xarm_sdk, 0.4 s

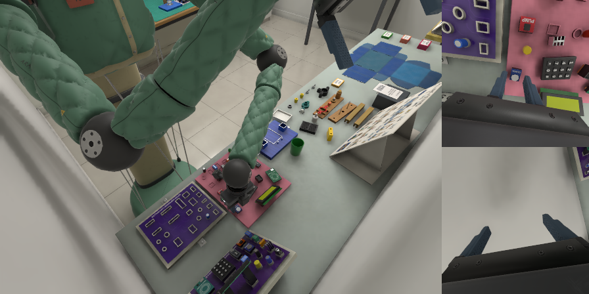R 863 151 1493, 78 -27 -57, -58 4 -81, 110. L 664 78 828, 0 0 -100, 1 100 0, 35. Camera 982 -190 1649, -53 37 -76, 63 78 -6
right.set_servo_cartesian([862.8, 150.7, 1492.6, -125.1, -7.0, -104.2])
right.set_gripper_position(850)
left.set_servo_cartesian([664.2, 78.0, 827.7, -179.8, 0.0, 179.5])
left.set_gripper_position(267)

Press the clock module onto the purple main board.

right.set_servo_cartesian([863.1, 149.9, 1492.5, -125.1, -7.0, -104.2])
left.set_servo_cartesian([664.7, 77.8, 811.1, -179.9, 0.0, 179.5])
